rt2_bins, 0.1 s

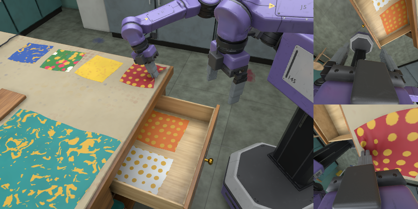R 535 -379 877, -28 28 -92, 61 -68 -40, 2. L 477 -12 1072, 0 0 -100, 0 -100 0, 94. Camera 816 384 1510, -24 -66 -71, -92 39 -4

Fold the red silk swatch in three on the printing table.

0 130 126 129 135 136 129 250 128 128 128 128 128 128 0
